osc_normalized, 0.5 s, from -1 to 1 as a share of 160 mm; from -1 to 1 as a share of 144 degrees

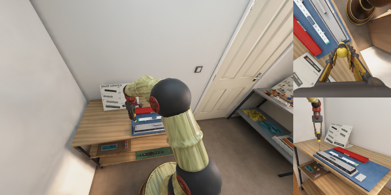R 565 72 225, 0 0 -100, -73 68 0, 30. Camera 54 161 900, 69 -28 -67, -38 -93 0

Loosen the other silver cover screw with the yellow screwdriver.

[-0.058, -0.001, 0.001, 0.002, 0.002, 0.434, 0.99]
